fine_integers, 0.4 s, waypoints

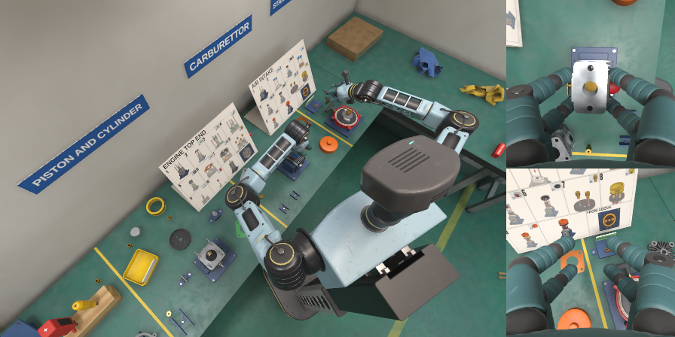R 602 -379 252, 74 7 -67, 9 -100 0, 32, tips 19 -24 131, 19 24 131, -19 24 131, -19 -24 131. L 460 -115 188, 16 -30 -94, -94 -35 -4, 35, tips 19 25 130, 19 -26 130, -19 -21 130, -19 22 129. Base. Camera 56 337 1144, 38 -22 -90, -49 -87 0
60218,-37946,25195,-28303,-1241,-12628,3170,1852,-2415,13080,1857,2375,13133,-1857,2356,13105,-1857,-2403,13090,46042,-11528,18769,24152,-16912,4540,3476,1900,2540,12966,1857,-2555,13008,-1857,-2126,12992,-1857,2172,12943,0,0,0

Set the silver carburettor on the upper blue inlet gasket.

60211,-37936,25199,-28309,-1246,-12630,3220,1852,-2451,13090,1857,2446,13103,-1857,2388,13112,-1857,-2433,13097,46064,-11493,17601,24147,-16907,4553,1995,1860,834,12462,1957,438,11707,-1757,-250,12329,-1757,148,12209,-1,-1,-1
